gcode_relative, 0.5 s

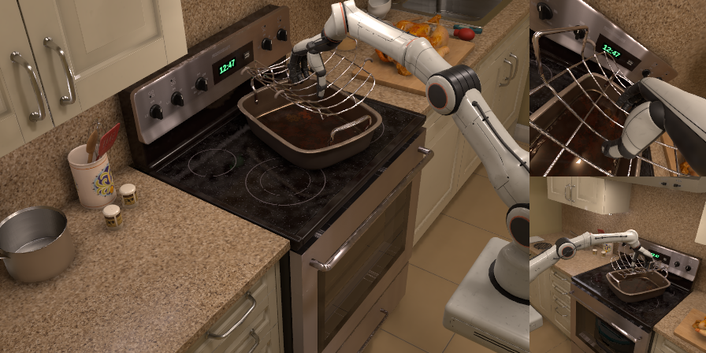R 860 -271 179, 1 0 -100, 96 -28 1, 89, tips 22 9 176, 30 120 178, 6 119 178, -17 118 173, -40 117 155. Camera -126 1177 1126, 51 -62 -59, -80 -60 -5

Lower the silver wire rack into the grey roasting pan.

G91 G1 X1.4 Y-1.4 Z-68.2 A0.1 B-0.7 C0.0 S73.8
